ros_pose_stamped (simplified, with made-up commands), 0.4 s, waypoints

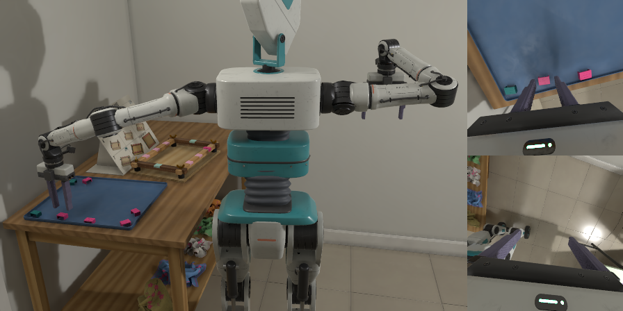R 310 -429 1077, 0 0 -100, 0 -100 0, 128. L 7 765 816, 1 0 -100, -25 -97 0, 50. Base. Camera -1459 -46 1623, 92 10 -38, 10 -99 -3
right_pose: {position: {x: 0.3098, y: -0.4290, z: 1.0766}, orientation: {x: -1.000, y: 0.000, z: 0.000, w: 0.000}}
right_gripper: {position: 0.1280}
left_pose: {position: {x: 0.0073, y: 0.7654, z: 0.8155}, orientation: {x: 0.992, y: -0.128, z: 0.005, w: 0.001}}
left_gripper: {position: 0.0500}
base: {forward: 0.0000, left: 0.0000, turn_left: 0.000}

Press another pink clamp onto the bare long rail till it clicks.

right_pose: {position: {x: 0.3099, y: -0.4291, z: 1.0766}, orientation: {x: -1.000, y: 0.000, z: 0.000, w: 0.000}}
left_pose: {position: {x: 0.0029, y: 0.7694, z: 0.8095}, orientation: {x: 0.992, y: -0.128, z: 0.003, w: -0.002}}
